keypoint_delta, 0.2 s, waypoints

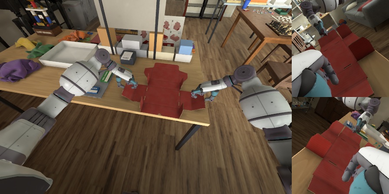R 345 584 438, -12 99 3, -97 -13 20, 31, tips 25 21 135, 25 91 135, 8 55 93. L -119 584 530, 12 99 -2, -97 12 19, 32, tips 24 -20 136, 25 -91 135, 8 -54 93. Base. Camera 630, 0 79 61, 100 0 0

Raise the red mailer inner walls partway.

R441476512486500502502500498t499509496i500500500m500500500 L557477490521498494499498498t500489494i500500500m500500500 B500500500
